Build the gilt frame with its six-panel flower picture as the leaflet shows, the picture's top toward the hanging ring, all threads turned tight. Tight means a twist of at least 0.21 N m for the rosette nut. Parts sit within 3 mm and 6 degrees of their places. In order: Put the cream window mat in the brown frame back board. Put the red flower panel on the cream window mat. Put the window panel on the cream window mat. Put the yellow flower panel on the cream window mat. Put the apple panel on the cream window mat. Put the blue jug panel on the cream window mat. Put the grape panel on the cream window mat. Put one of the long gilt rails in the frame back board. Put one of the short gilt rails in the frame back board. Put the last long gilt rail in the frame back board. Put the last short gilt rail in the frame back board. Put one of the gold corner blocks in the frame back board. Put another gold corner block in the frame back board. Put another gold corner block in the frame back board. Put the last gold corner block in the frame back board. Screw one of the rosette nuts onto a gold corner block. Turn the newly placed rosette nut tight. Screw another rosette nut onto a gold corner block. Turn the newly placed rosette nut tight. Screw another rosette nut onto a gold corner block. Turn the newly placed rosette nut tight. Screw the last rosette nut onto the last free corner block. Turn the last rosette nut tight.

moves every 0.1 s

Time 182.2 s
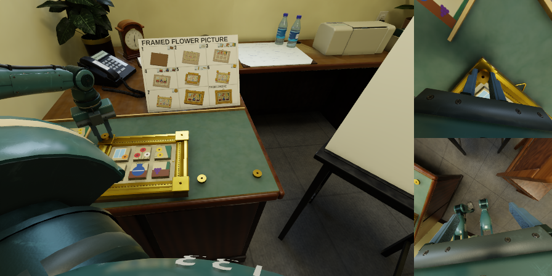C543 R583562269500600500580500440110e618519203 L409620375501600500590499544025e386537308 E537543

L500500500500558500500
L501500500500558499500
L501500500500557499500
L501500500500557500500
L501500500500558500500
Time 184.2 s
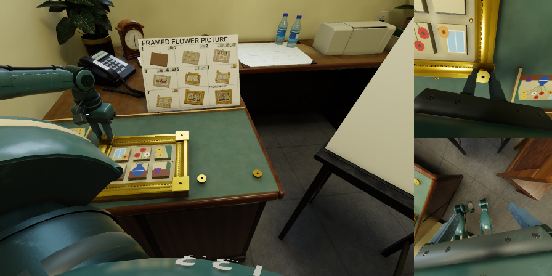C543 R583562269500600500580500440110e618519203 L409620375501600500401501511025e386538308 E537543

hold
hold
L501499499500492500510
L501500498500482500509
L500500499500465500500
L499500500500451500500
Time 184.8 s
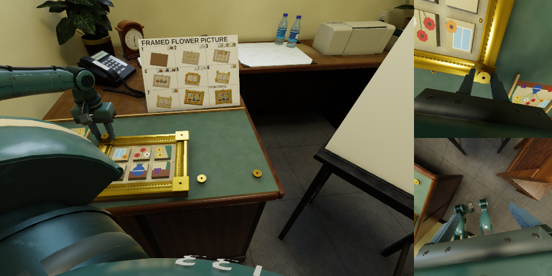C543 R583563269500600500580500440110e618519203 L410620375501600500401501486034e386538308 E537543

L500500500500444500500
L500500500500442500500
L500500500500442500500
L500500500500442500500
L500500500500443500500
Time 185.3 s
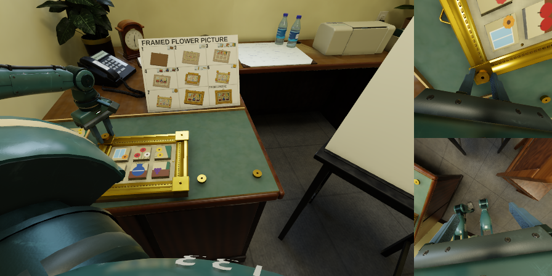C543 R583563269500600500580500440110e618519203 L410620375501600500460501408034e386537308 E537543

L500500500500443500500
L500500500499442500500e499503499
L500500500499442500500
L500500501500443500500
L499500500500443501500
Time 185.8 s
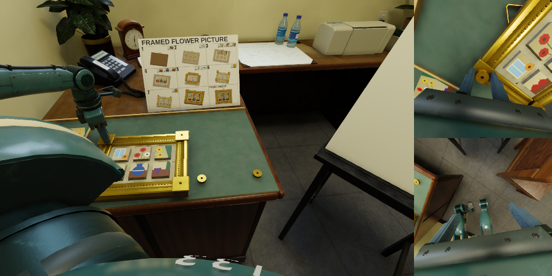C543 R583562269500600500580500440110e618519203 L410620375502600500558499419034e386537308 E537543

L500500500500442501500
L500500500500442500500
L500500500500442500500
L500499500500442500500
L500500500500443500500
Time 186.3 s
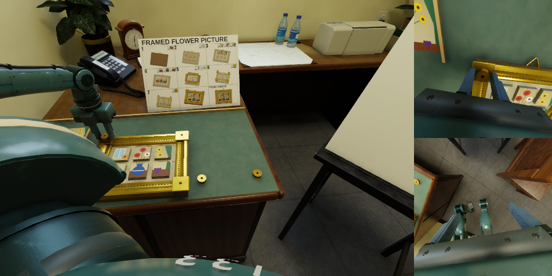C543 R583562269500600500580500440110e618519203 L410620375501600500600499508034e387537308 E537543

L500500500500443500500
L500500500500442500500
L500500500500442500500e499503500
L500500499500443500500
L501500500500443500500
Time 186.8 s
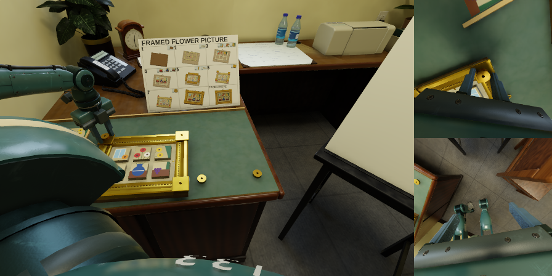C543 R583563269500600500580500440110e618519203 L410620375501600500545499589034e386537308 E537543

L500500500500442501500
L500500500500442500500
L500500500500443500500
L500500500500448500466
L500500500500473500500
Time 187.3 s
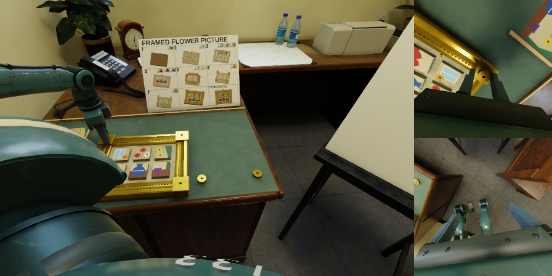C543 R583563269500600500580500440110e618519203 L410620375501600500448501586032e387537308 E537543

L500500500500503500500
L500500499500531500500
L500500499500549500500
L500500499500557500500
L500500499500558500500e499502499
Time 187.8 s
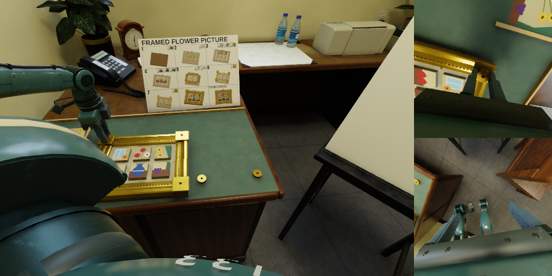C543 R583563269500600500580500440110e618519203 L409620375501600500498500600025e387536308 E537543

L500500499500558500500
L500500499500558500500
L500500500500558500500
L500500500500558500500
L501500500500558500500
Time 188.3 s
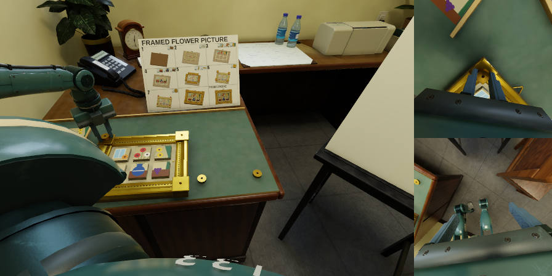C543 R583563269500600500580500440110e618519203 L409620375501600500585499553025e387537308 E537543

L501500500500558500500
L501500500500557500500
L501500500500558500500e499504500
L501500500500558499500
L501499500499558499500
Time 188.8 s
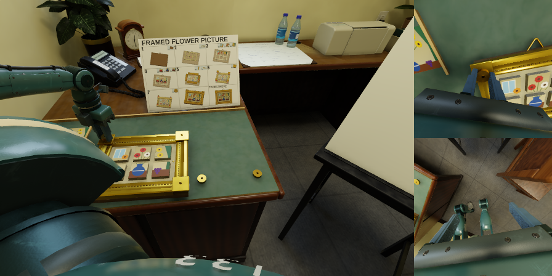C543 R583563269500600500580500440110e618519203 L409620375501600500589499454025e386537308 E537543

L501499500499558500500
L502499500500558499500
L502499500500557499500
L502499500500557499500
L502499499500558499500
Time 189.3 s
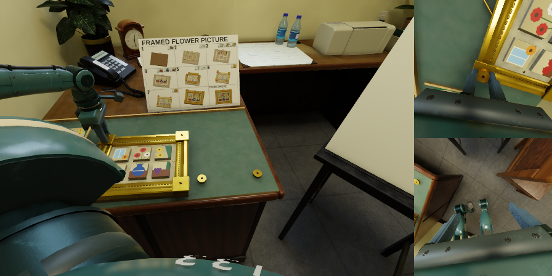C543 R583562269500600500580500440110e618519203 L409620375501600500507500400025e387537308 E537543

L502499499500558499500
L502499499499558499500
L502499499499558499500
L502499499499558499500e499503499
L502499499499558499500
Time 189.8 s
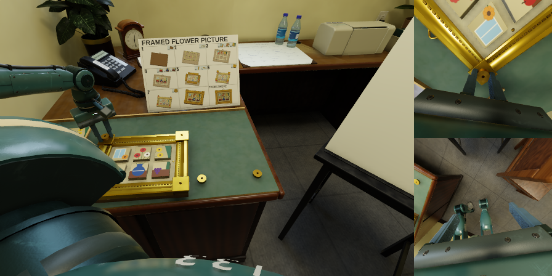C543 R583563269500600500580500440110e618519203 L409620375501600500418501443025e387537308 E537543

L502499499499558499500
L501499498499554499500
L501499498500535500500
hold
L501499499
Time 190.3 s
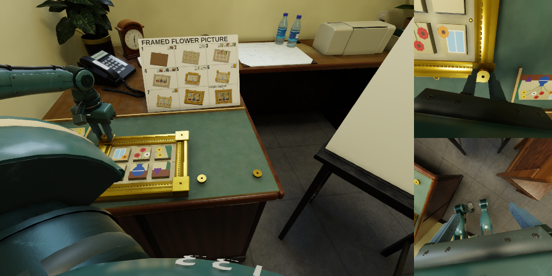C543 R583562269500600500580500440110e618519203 L409620375501600500401501512025e386537307 E537543

hold
L501499499499498500510
L501499499499492500509
L501500499500482500500
L500501499500466500500
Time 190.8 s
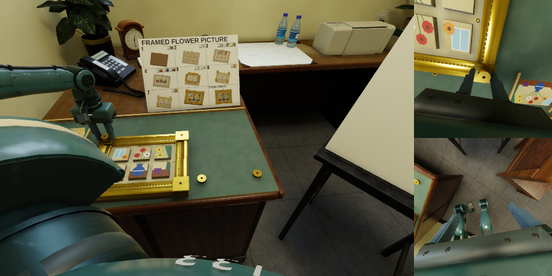C543 R583562269500600500580500440110e618519203 L410620374501600500400501494034e386537308 E537543

L500500500500451500500
L499499500500444500500
L500500500500443500500
L500500500500443500500e499503500
L500500500500442501500
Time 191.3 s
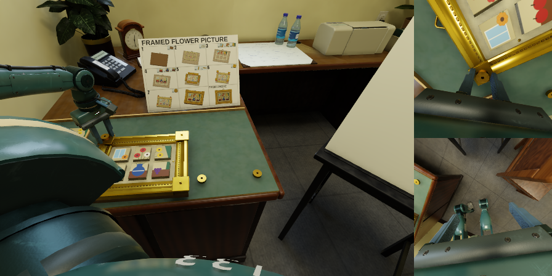C543 R583562269500600500580500440110e618519203 L410620374502600500450501413034e386537308 E537543

L500500500500442501500
L500500500500442500500
L500500500500443500500
L500500500500442500500
L500500500500442500500
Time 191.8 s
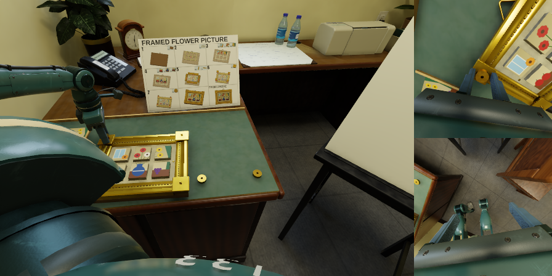C543 R583563269500600500580500440110e618519203 L410620374501600500549499413034e386537308 E537543

L500500500500442500500
L500500500500443500500
L500500500499443500500
L500500500499442500500e499503499
L501500500500442500500
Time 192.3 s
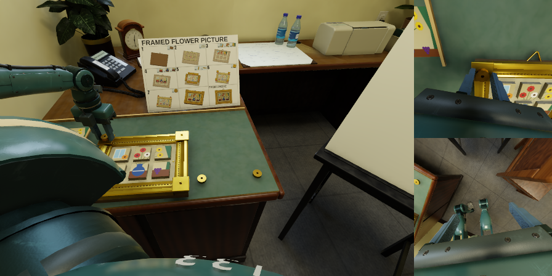C543 R583563269500600500580500440110e618519203 L410620374502600500600498497034e386537308 E537543

L500500500500443501500
L499500500500443501500
L500500500500442500500
L501500500500442500500
L500500500500442500500
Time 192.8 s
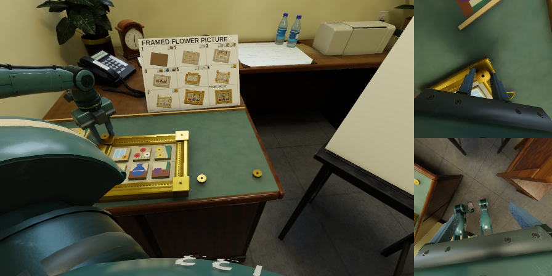C543 R583562269500600500580500440110e618519203 L410620374501600500554500584034e387537308 E537543

L500500500500443500500
L500500500500443500500
L500500500500442500500
L500500500500442501500e499502499
L500500500500447501466
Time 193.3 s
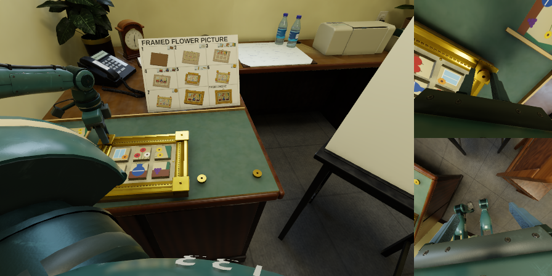C543 R583562269500600500580500440110e618519203 L410620374501600500456501590034e387536308 E537543

L501500500500473500500
L500500500500504500500
L501500499500532500500
L500500499500549500500
L500500499500557500500
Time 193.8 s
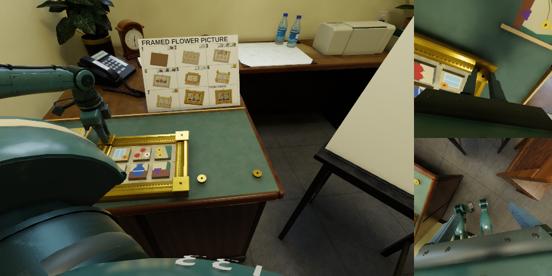C543 R583562269500600500580500440110e618519203 L410620375501600500487500599025e387537308 E537543

L500500499500559500500
L500500499500558500500
L500500500500558499500
L500500500499558499500
L500500500500558500500
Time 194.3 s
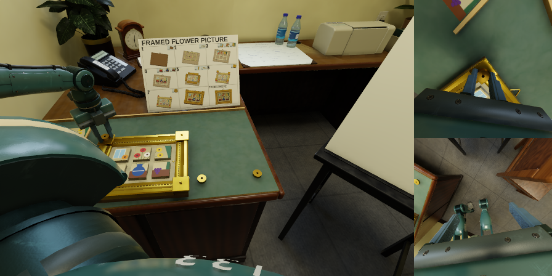C543 R583562269500600500580500440110e618519203 L410620374501600500579499561025e387536308 E537543

L501500500500557500500e499504500
L501500500500557500500
L501500500500558500500
L501500501500558500500
L501500501500558499500
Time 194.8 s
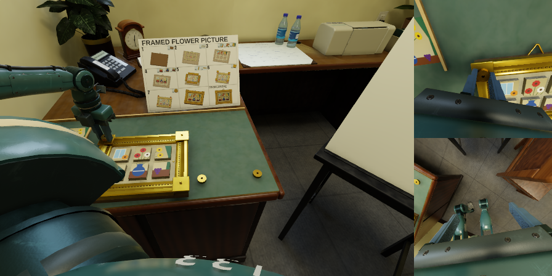C543 R583563269500600500580500440110e618519203 L409620374501600500593499464025e386537308 E537543

L502500501500558499500
L502500500500558499500
L502500500500558499500
L502500500499558499500
L503499500499558499500
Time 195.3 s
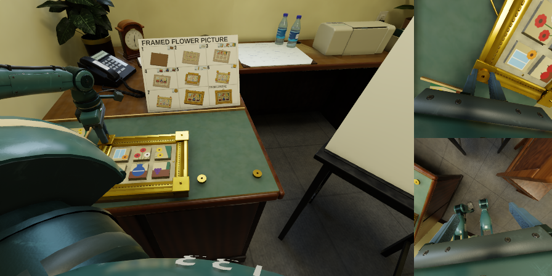C543 R583563269500600500580500440110e618519203 L409620374501600500517500401025e387537308 E537543

L503499500499558499500e500503501
L503499499499558499500
L503499499499558499500
L503499499499558499500
L503499499499558499500
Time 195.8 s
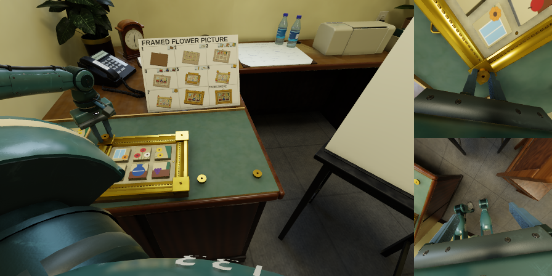C543 R583563269500600500580500440110e618519203 L409620375501600500424501435025e387537308 E537543

L502499498499558499500
L502499498499558499500
L502499498499554499500
L502499498499535500500
hold
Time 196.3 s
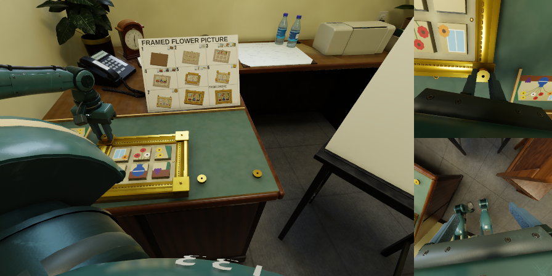C543 R583563269500600500580500440110e618519203 L409620375501600500401501511025e387537308 E537543

hold
L501499498499500500500
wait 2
L501500498499492500510e499503499
L502500497499482500509
L501500499500465500500
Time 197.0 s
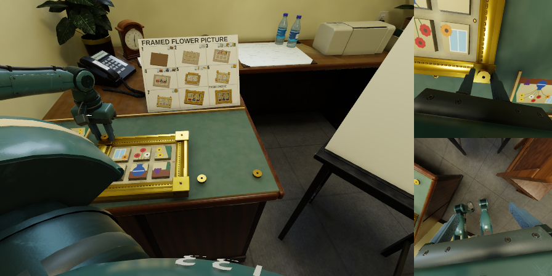C543 R583563269500600500580500440110e618519203 L410620374501600500400501501035e386538308 E537543

L499500499500451500500
L499500500500443500500
L500500500500442500500
L501500500500442500500
L500500500500442500500
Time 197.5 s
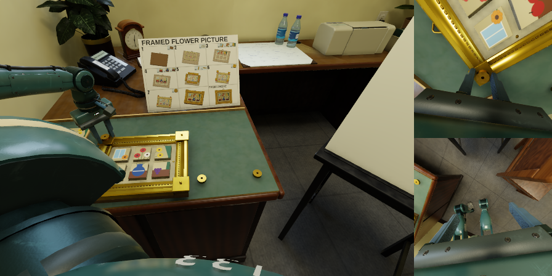C543 R583562269500600500580500440110e618519203 L410620374501600500442501418034e386537307 E537543

L500500500500442500500
L500500500499442500500e500502501
L500500500499442500500
L500500500500442501500
L500500500500442501500
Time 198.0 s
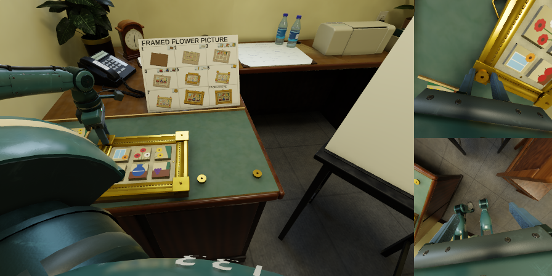C543 R583563269500600500580500440110e618519203 L410620374501600500541499409034e386537308 E537543

L500500500500441500500
L500500500500441500500
L500500500500442500500e499502499
L500500500500442500500
L500500500500442500500
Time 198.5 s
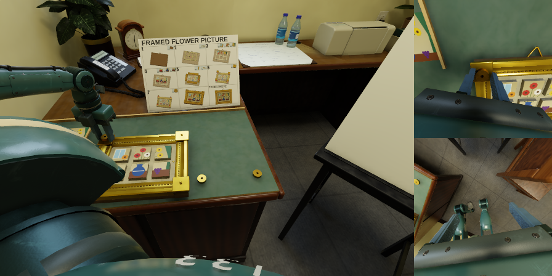C543 R583563269500600500580500440110e618519203 L410620374501600500599499489034e386537307 E537543

L500500500500442500500
L500500500500442500500
L500500500500442500500
L500500500500442500500
L500500500500442500500
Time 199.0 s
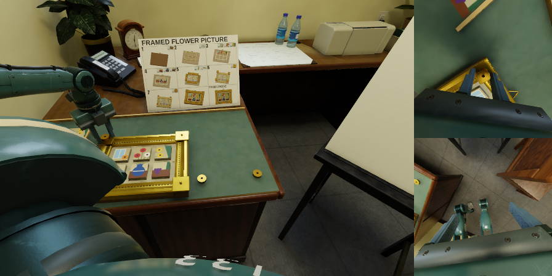C543 R583562269500600500580500440110e618519203 L410620374501600500560499580034e386536308 E537543

L500500500500447500466
L500500500500473500500
L500500500500503500500
L500500499500531500500e499504500
L500500499500547500500
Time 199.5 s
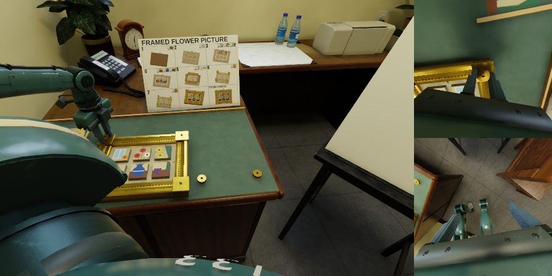C543 R583563269500600500580500440110e618519203 L410620374501600500536499593025e386536308 E537543

L500500500500555500500
L500500500500556500500
L500500500500556500500
L501500500500556500500
L501500501500556500500
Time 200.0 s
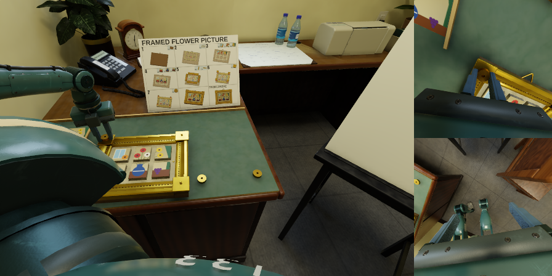C543 R583562269500600500580500440110e618519203 L410620374501600500598499521025e386537307 E537543

L501500501500556500500
L502500501500556500500
L502500501500556500500
L502500501500556499500e499505500
L503500500500556499500
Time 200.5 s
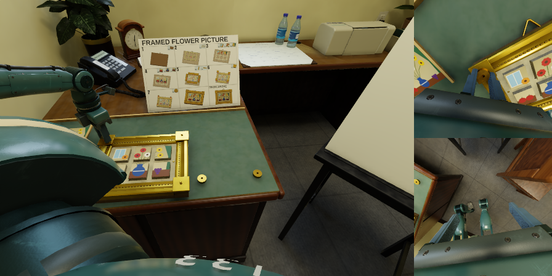C543 R583562269500600500580500440110e618519203 L409620374501600500571499430025e386537307 E537543

L503500500500556499500
L503500500500557499500
L503500500499556499500
L504500499499555499500
L504500499499551499500
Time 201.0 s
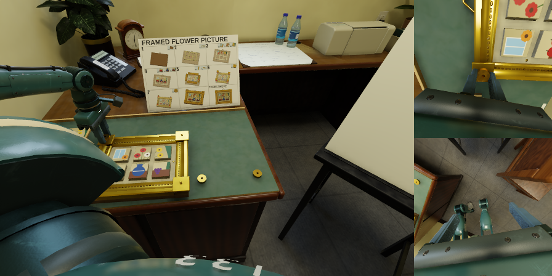C543 R583562269500600500580500440110e618519203 L409620374501600500480500402025e386537307 E537543

L503500498499546499500
L503500498499543500500
L503500498499542500500
L503499498499543499500
L502499498499543499500
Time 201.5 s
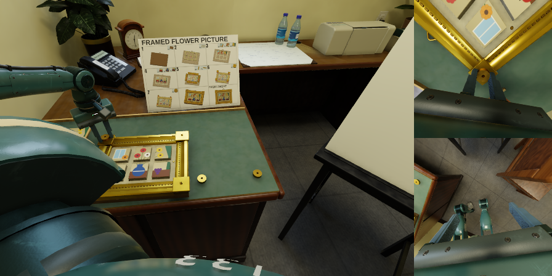C543 R583562269500600500580500440110e618519203 L409620374501600500417501444025e386537307 E537543

L502499498499544499500
L501500499500541500500
L501500500500527500500
hold
hold
